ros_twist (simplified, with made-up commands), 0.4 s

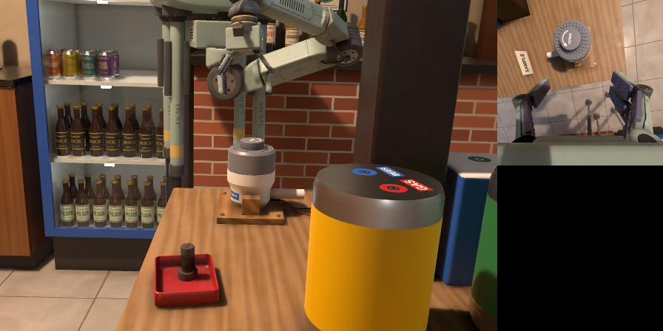R 552 -33 272, 28 -2 -96, -43 -90 -10, 99. Camera 1733 -359 427, -93 27 -27, 27 96 3

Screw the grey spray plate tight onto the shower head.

twist: {linear: {x: -0.055, y: 0.006, z: 0.022}, angular: {x: -0.01, y: -0.13, z: 0.00}}
gripper: {position: 0.100}
